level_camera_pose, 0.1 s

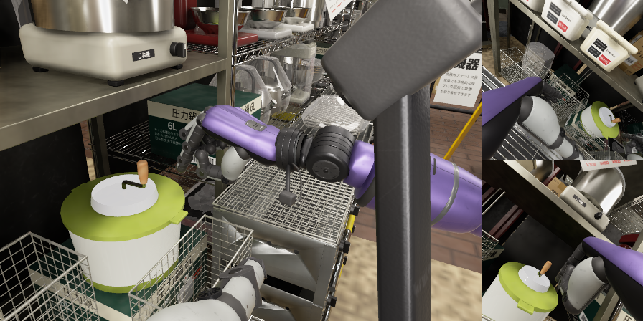R -112 370 708, -65 69 31, -63 -72 30, 0, tips 37 77 141, 30 83 218, 11 76 130, -18 70 116, -39 68 105. L -71 263 205, -4 48 88, 91 -35 23, 168, tips 26 18 216, 37 -182 218, 7 -183 219, -22 -184 213, -49 -181 180. Camera 964, 2 44 90, 100 -5 0
R472592427435569531437428530000t500500500i500500500m500500500r500500500l500500500 L482566301496548588591465523168t500500500i500500500m500500500r500500500l500500500

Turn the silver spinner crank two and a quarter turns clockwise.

R471592428t501500500l500500501
